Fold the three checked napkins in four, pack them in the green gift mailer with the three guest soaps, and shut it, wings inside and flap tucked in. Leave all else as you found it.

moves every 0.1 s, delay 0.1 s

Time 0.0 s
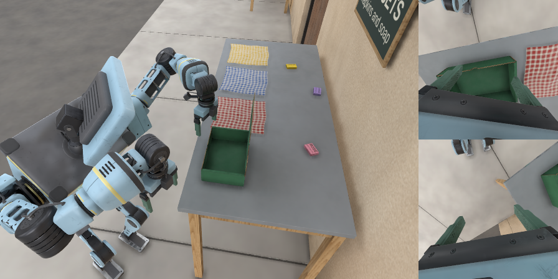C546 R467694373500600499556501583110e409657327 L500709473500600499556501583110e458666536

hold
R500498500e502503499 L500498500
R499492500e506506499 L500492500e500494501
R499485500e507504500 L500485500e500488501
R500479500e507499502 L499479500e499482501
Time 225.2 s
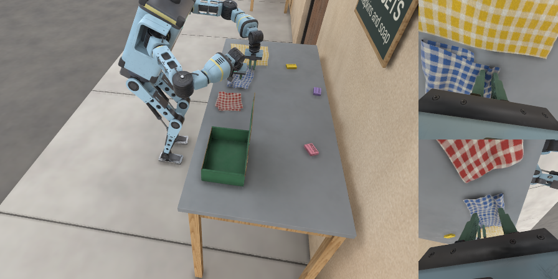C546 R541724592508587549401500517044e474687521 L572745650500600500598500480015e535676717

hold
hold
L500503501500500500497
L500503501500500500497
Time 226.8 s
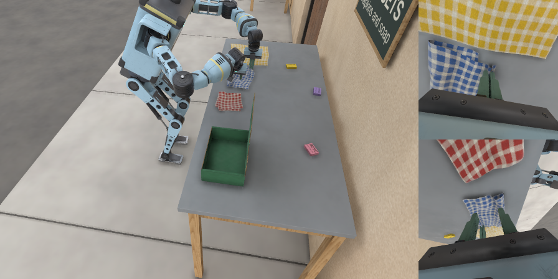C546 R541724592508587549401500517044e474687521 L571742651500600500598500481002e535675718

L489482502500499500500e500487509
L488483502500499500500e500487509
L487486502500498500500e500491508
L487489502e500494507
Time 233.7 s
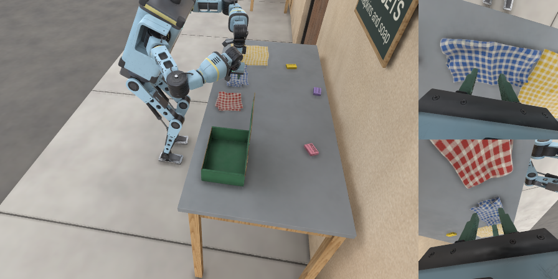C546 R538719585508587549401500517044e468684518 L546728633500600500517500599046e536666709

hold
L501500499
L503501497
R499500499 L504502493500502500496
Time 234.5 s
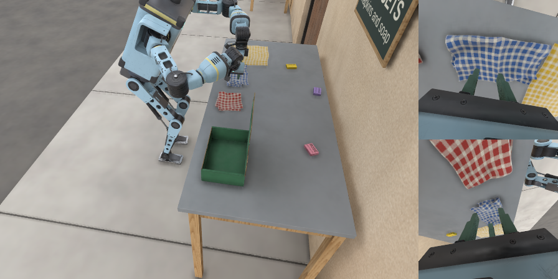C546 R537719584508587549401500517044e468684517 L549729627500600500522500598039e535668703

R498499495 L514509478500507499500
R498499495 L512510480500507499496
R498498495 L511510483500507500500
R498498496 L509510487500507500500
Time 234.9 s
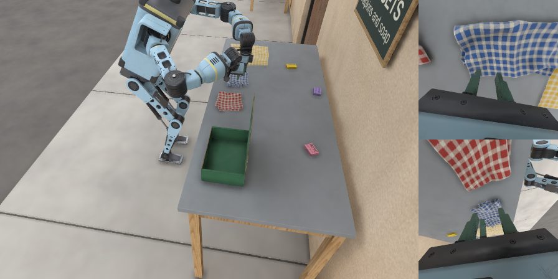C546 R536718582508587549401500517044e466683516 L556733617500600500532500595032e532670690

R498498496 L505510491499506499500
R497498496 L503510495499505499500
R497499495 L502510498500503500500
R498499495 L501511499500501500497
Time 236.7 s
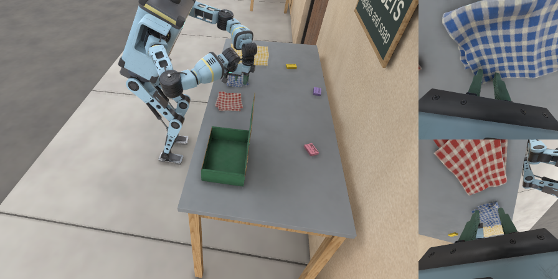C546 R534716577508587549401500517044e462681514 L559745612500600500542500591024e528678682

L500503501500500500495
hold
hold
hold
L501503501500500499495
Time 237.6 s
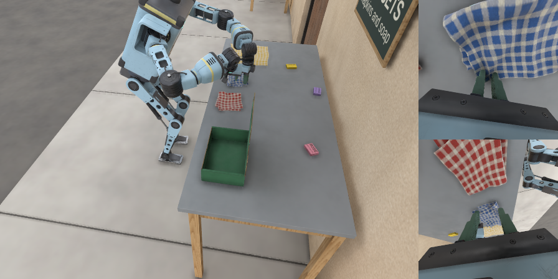C546 R534716577508587549401500517044e462681514 L559745612500600499541501591015e528678683

hold
hold
hold
L500503501500500500497
hold
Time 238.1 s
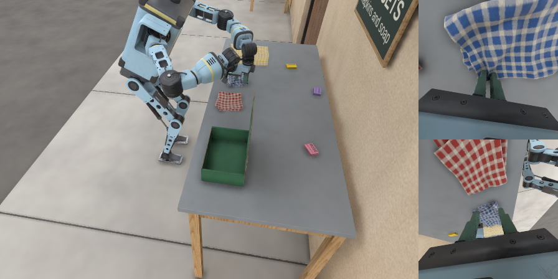C546 R534716577508587549401500517044e462681514 L559745612500600500542500591010e528678682

L501503501500500500503
hold
L500503501501500500495
hold
hold
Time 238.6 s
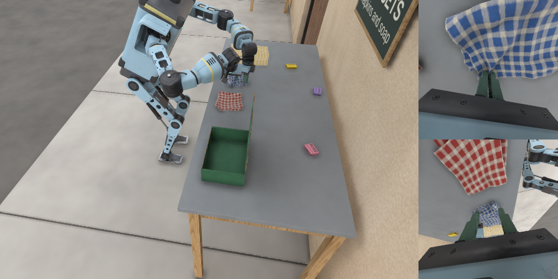C546 R534716577508587549401500517044e462681514 L559745612500600500542501591002e528678683

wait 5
L500500501
L498497502500500500500
L496491502499500500500e505491507
R500500500 L494485501498500500500
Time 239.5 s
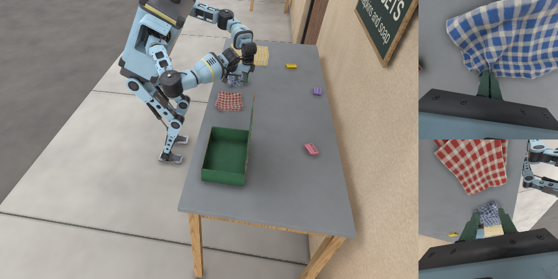C546 R534716577508587549401500517044e462682514 L558744613500600500542500591002e528678683

L492481501497500500500
L490480502497500501500
L489482503498500501500
L489484502498500501500
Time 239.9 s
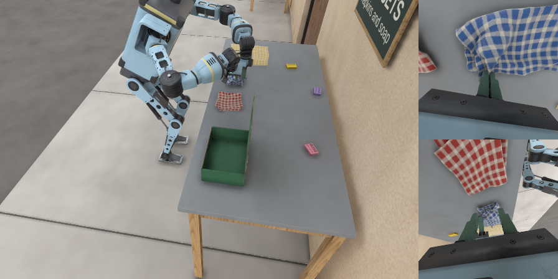C546 R534716577508587549401500517044e462682514 L554736614499600496542504591002e531673689

L488486501498499501500
L486489502498499501500
L483490503498499500500
L482491503499499500500
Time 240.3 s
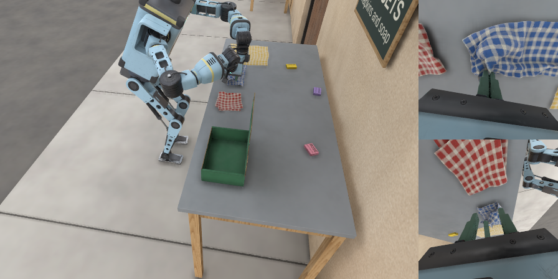C546 R534716576508587549401500517044e462682514 L548730615499600493541507591002e533670694

L480491503499499501500e502492508
L479492503499498501500
L480494503499498501500
L483495503
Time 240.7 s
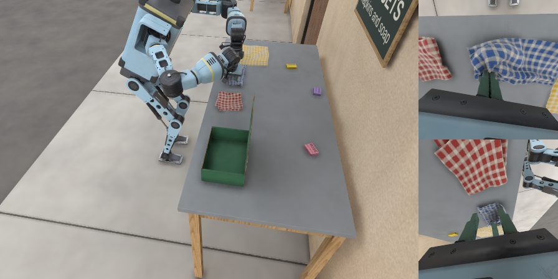C546 R534716576508587549401500517044e462681514 L539726616499600491539509592002e534667698

L488496502499499501500
L492499501499498500500
L497504499499498500500
L502509497498498501500
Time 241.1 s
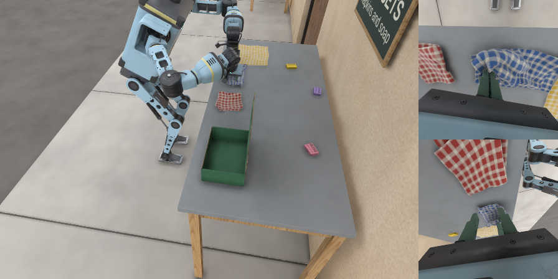C546 R534716577508587549401500517044e462681514 L534725617499599490536510593002e534667700

L505515496
L507518495498499500500
L507517495498499500500
L508515496499499500500
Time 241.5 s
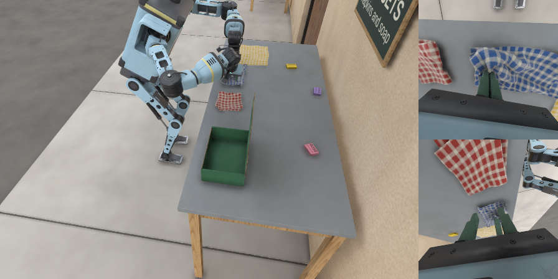C546 R534716576508587549401500517044e462681514 L537732615498599487534513593002e534671700

L509513496
L510512497e499503495
L511511498
L512510497
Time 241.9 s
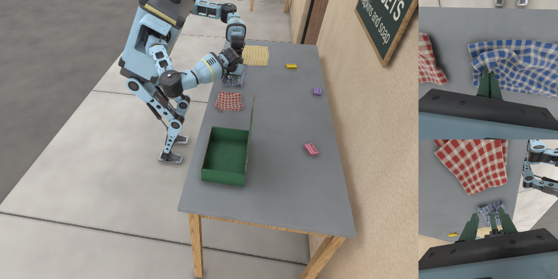C546 R534717576508587549401500517044e462682514 L541738613498599486534513593002e533674698

L512509497
L513509497
L513507497
L511506498
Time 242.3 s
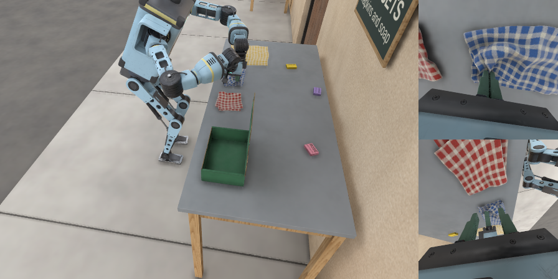C546 R534716576508587549401500517044e462682514 L547742612498599486534514593002e532677695

L508504498
L505502499
L502500500500499500500
L501500500
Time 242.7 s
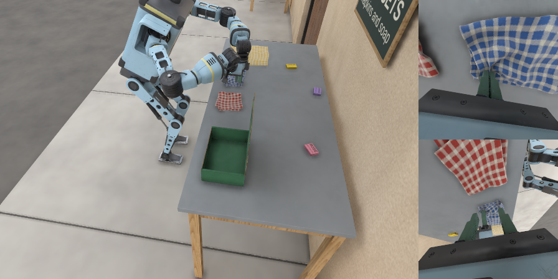C546 R534716576508587549401500517044e462682514 L550743611498599486534514593002e532678693

hold
hold
hold
L499500500500500500510
hold
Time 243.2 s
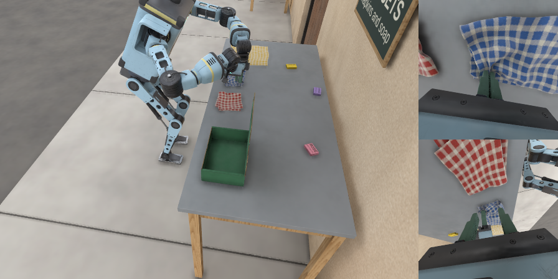C546 R534716576508587549401500517044e462682514 L550743611498599486533514593002e532678693

hold
hold
L501500500500500500512
hold
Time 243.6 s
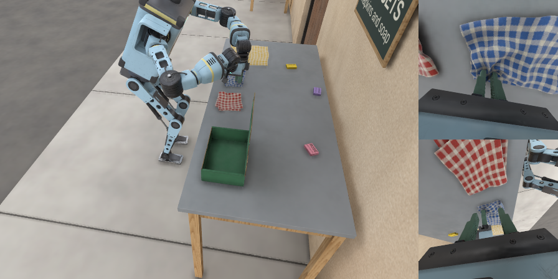C546 R534716576508587549401500517044e462682514 L550743611498599486533514593019e532678693

hold
L499497500
L500492500500500500504
L500487500
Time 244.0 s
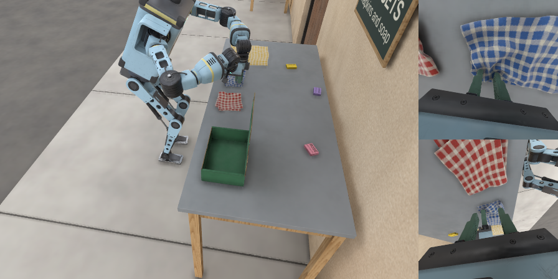C546 R534716576508587549401500517044e462682514 L550742611498599486533514593028e532678693

L500485500
L500485500
L500486500500500500505
L500488502501498500500
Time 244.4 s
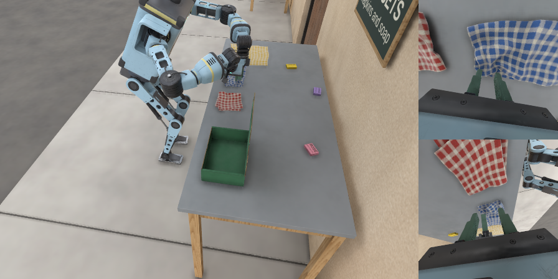C546 R534716576508587549401500517044e462682514 L550736611498599486533514593033e532675694

L499490505503496500504e501489499
Re499496499 L498492510504496500500
L497493514504496500503
L497493518504495500500
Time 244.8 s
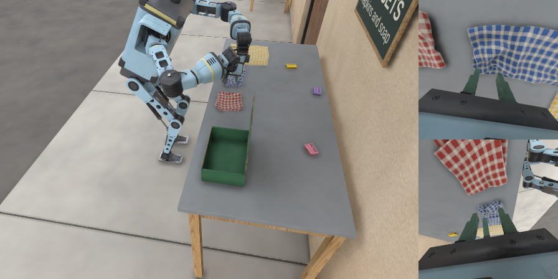C546 R534716576508587549401500517044e462681514 L549731615499600491528509595040e533671695

L496493521504495500503
L494494524503496500500
L494495526503496500503
L493496529504496500500
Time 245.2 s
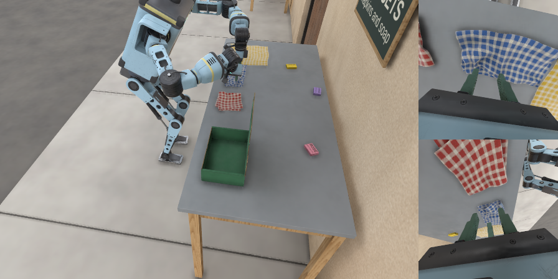C546 R534716576508587549401500517044e462681514 L547729624499600496521504598046e534668702

L493497528504496500500
L496499517
L499500506501499500500
Le500496499
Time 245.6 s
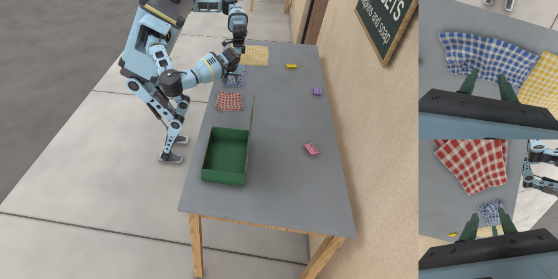C546 R534716577508587549401500517044e462681514 L545728634500600500517500599046e536666711

hold
hold
L499503500
L498507500
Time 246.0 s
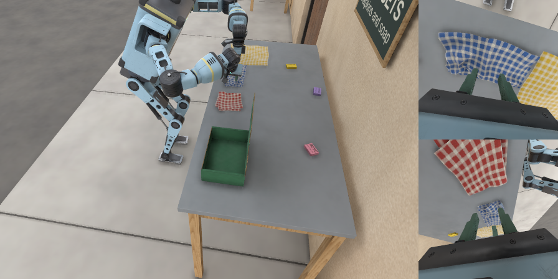C546 R534716576508587549401500517044e462681514 L545728634500600500517500599046e536665710

L496513500
L494519501500500500503
L493522501
L494522501
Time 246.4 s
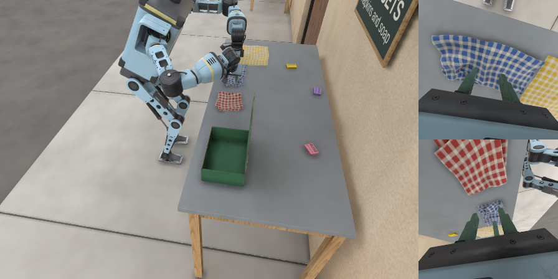C546 R534716576508587549401500517044e462681514 L543734634500600500517500599049e536668710

L496519501
L497515501
L499513501
L500511500
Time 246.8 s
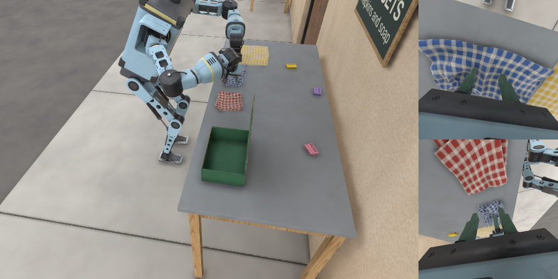C546 R534716576508587549401500517044e462681514 L541742634500600500517500599049e535673711

L500507499
L500505500
L500503500e500498499
hold
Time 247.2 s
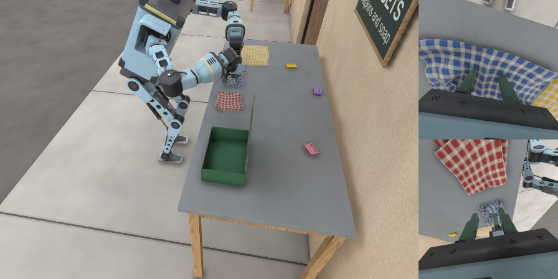C546 R534716576508587549401500517044e462681514 L541745634500600500516500599049e535675710

hold
hold
L500502500500500500494
hold
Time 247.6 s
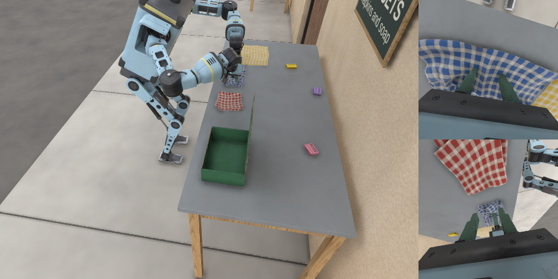C546 R534716577508587549401500517044e462681514 L541745634500600500516500599048e535675710

L500503500
hold
L500503500500500500493
hold
hold
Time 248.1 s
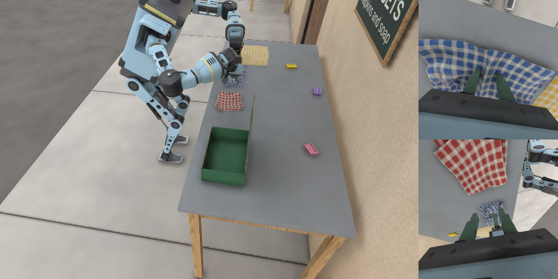C546 R534716577508587549401500517044e462681514 L541745634500600500516500599036e535675710

hold
L499503501500500500494
hold
hold
hold
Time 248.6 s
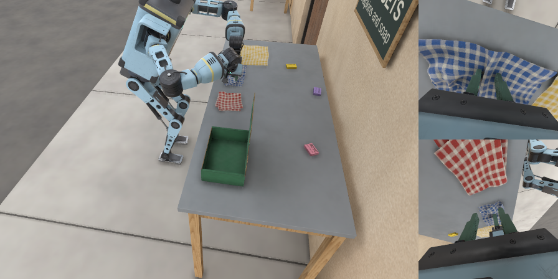C546 R534716576508587549401500517044e462681514 L541745634500600500516500599031e535675710

L500503500500500500494
hold
hold
hold
L500503501500500501493
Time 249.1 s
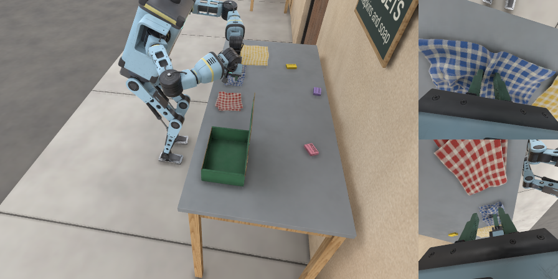C546 R534716577508587549401500517044e462681514 L541745634500600500516500599025e535675710

hold
hold
hold
L500503500500500500494
hold
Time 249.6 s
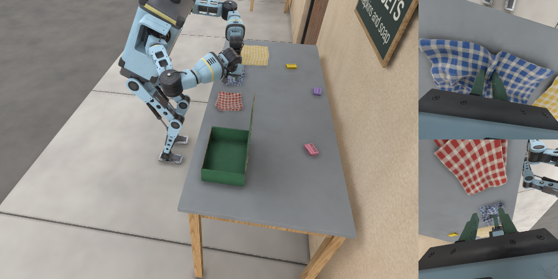C546 R534716576508587549401500517044e462681514 L541745634500600500516500599018e535675710

hold
hold
L500503500500500500495
hold
hold
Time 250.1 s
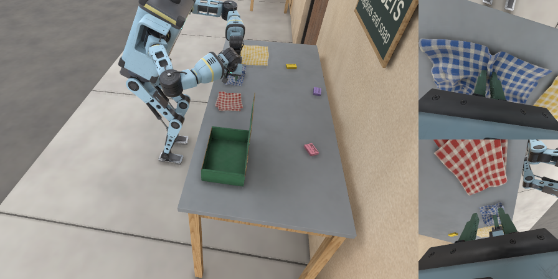C546 R534716577508587549401500517044e462681514 L541745634500600500516500599010e535675710

hold
L499503500500500500495
hold
L500503500500500500495
L500503500500500500495
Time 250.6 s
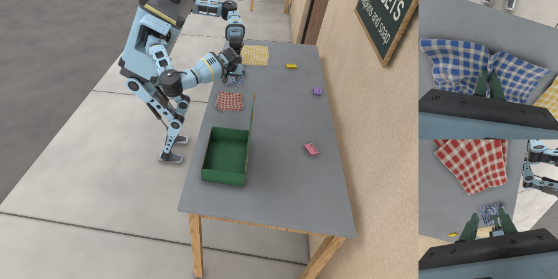C546 R534716577508587549401500517044e462681514 L541745634500600500516500599009e535675710

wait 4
L500500500
L500497500
L500490500
L500484500499500501500
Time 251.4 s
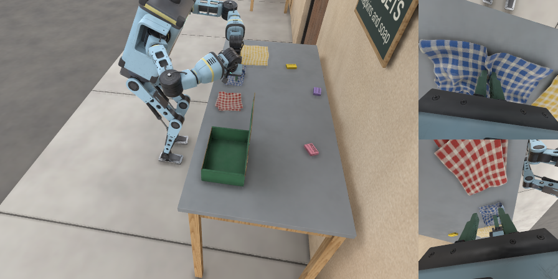C546 R534717576508587549401500517044e462681514 L541744634500600500516500599009e535674710

L500480500
L500478499499500500500
L500478499499500500500
L500478499498500500500
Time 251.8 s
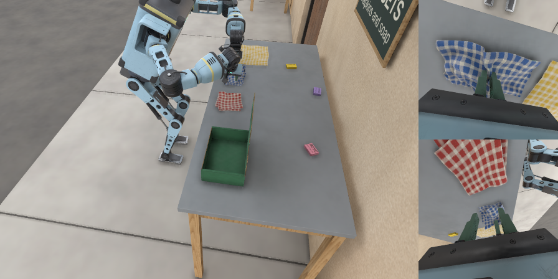C546 R534716576508587549401500517044e462681514 L541735634500600498516502599009e536671712

L500479499e500487504
L500480498499500501500e500487501
L500481498499500501500
L499483498498500501500
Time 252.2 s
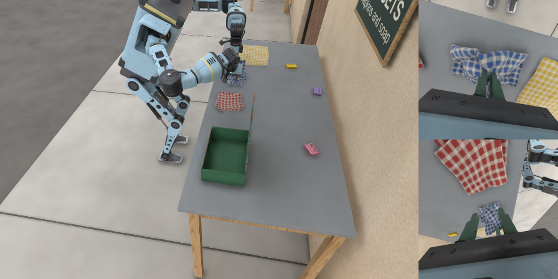C546 R534717576508587549401500517044e462680514 L541726633499600496517504599009e536665713

L499482496496500501500
L500482494495500501500
L500483491494500501500
L499484489494500501500
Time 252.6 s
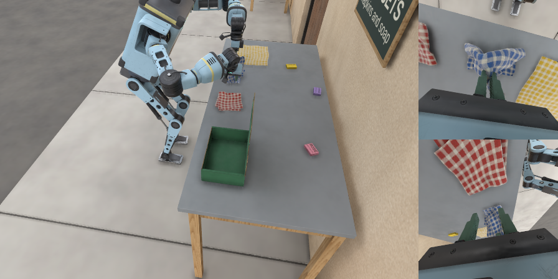C546 R534716577508587549401500517044e462681514 L541718631498599490517511598009e536663714

L498484488494500501500
L498485486494500501500
L499487486494500501500
L499489488495500500500
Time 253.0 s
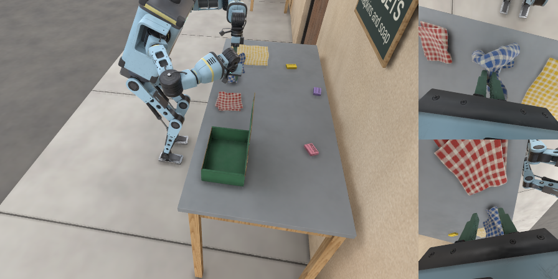C546 R534716577508587549401500517044e462681514 L540711626496598481517520597009e536662714

L499492492497499500500
L499495495498499500500
hold
hold
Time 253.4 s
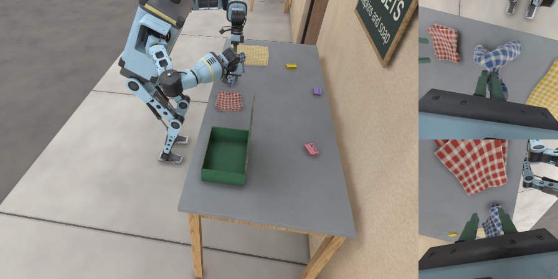C546 R534716576508587549401500517044e462681514 L539708622496597476516524596009e536661713

hold
hold
hold
hold
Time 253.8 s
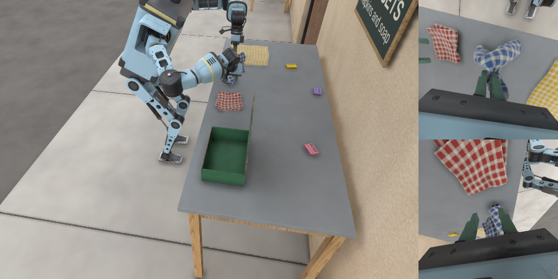C546 R534716576508587549401500517044e462681514 L539708623496597476516524596009e536661713

hold
L502500500500502500500
L504500500501504499500e499494499
L506499501503508497500e499493495
L509498501504511495500
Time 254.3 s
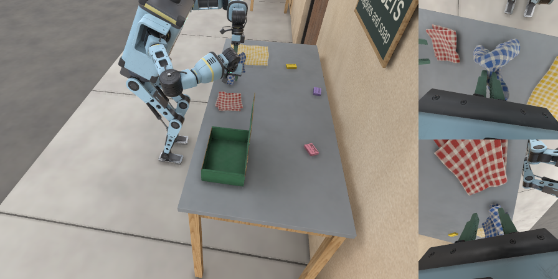C546 R534716577508587549401500517044e462680514 L541708623497597477521523595009e535660712

L511500501504513494500
L513498502504515493500
L513498502505516492500
L513498501505516492500
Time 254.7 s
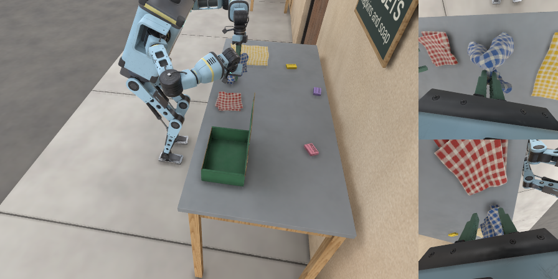C546 R534716577508587549401500517044e462680514 L546707623502599484542514590008e535659709

L514498502506516493500
L514499502505516493500
L514498501505516492500
L514498502505516492500
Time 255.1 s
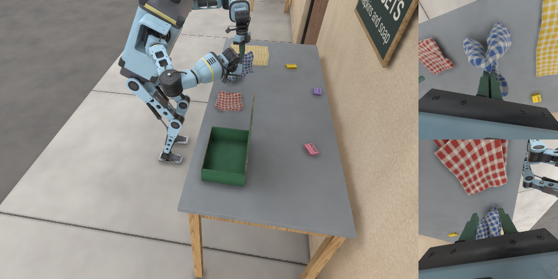C546 R534716576508587549401500517044e462680514 L552707624510599491564501577002e534657706

L514498501505516493500
L514498501505516493500e498491497
L514498501505516493500e498491497
L513497501505516493500e499496496
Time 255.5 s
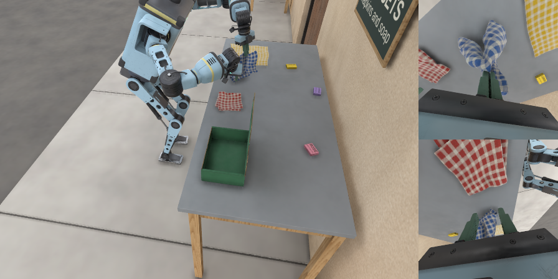C546 R534717576508587549401500517044e462681514 L558706625519598495581487558002e534654704

L514497501505516492500e499496499
L514498501505516492500
L514498501505516493500
L514497500505516493500
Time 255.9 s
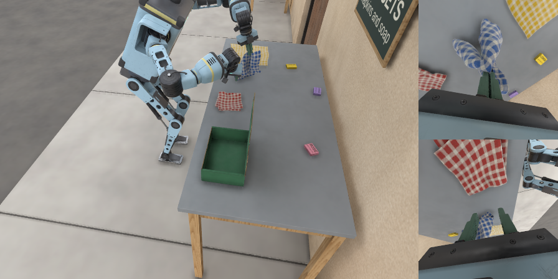C546 R534717576508587549401500517044e462681514 L564705625529596496590474535002e533652703

L514498500505516493500
L514498501505516493500
L514498501505516492500
L513497500505515492500
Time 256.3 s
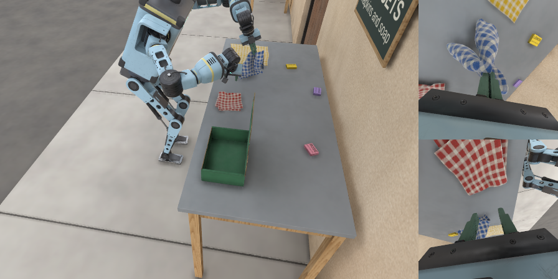C546 R534716576508587549401500517044e462681514 L571704625538592495592463510002e533651703

L512497500504514494500
L510498500504512495500
L507499500503508496500
L504499499501505497500
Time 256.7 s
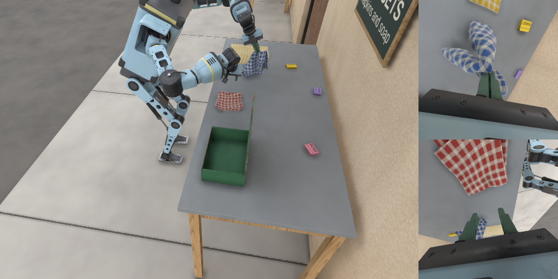C546 R534716577508587549401500517044e462681514 L575703625545589493588454489002e533651705

L502500500500503499500
hold
hold
hold
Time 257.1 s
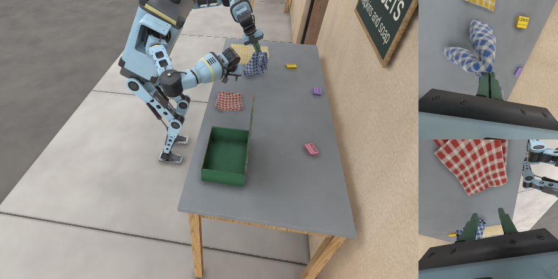C546 R534716577508587549401500517044e462681514 L576703625546588492587453485002e533651705

hold
hold
hold
hold
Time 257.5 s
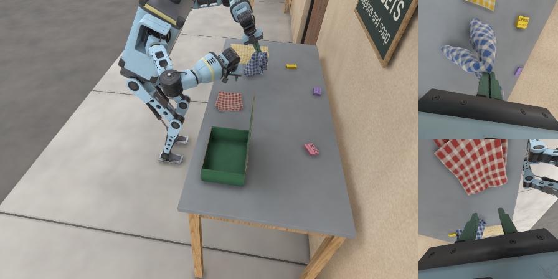C546 R534716576508587549401500517044e462681514 L576703625546588492587453485002e533651705

hold
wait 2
L500501500
L499502500500500499500
L498505500500500498500e500499500
